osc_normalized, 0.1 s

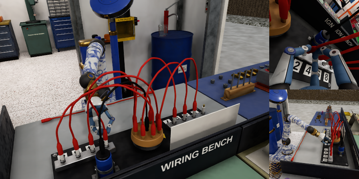R 637 -154 106, 87 -3 -50, 4 -99 15, 8, tips 0 -17 145, 4 9 142, -6 7 144. Base. Camera 1258 -283 592, -82 36 -45, 42 91 -4

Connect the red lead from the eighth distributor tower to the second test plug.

[-0.004, 0.004, 0.000, 0.000, 0.000, 0.000, 1.00, 0.000, -0.088, 0.044, 0.069, 0.062, 0.056, -0.088, 0.069, 0.069, 0.000, 0.000, 0.000]
